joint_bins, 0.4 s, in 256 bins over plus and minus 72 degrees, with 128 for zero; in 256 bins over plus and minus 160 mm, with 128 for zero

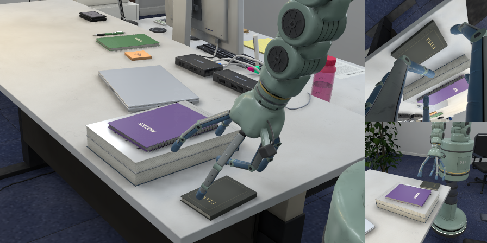R joints 65 11 2 36 -21 -8 -5, 271 -365 69, 33 -29 -90, 68 -59 44, 134, tips 0 20 176, 80 -26 192, 59 81 191, -59 81 192, -81 -26 192. Torso joints 255. Camera 262 475 547, 10 -90 -41, -99 -13 4

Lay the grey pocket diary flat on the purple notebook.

126 129 129 127 129 129 128 187 128 128 128 128 128 128 128 128 128 128 128 128 130 129 128 120
